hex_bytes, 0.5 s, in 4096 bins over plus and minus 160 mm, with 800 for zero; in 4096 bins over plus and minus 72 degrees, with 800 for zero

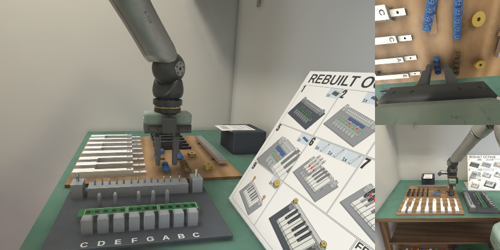R -44 224 637, 0 100 0, 98 0 21, 30. Base. Camera 262, 1 21 98, 100 -4 0

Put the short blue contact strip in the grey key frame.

7FF803870800800800E1A800800800
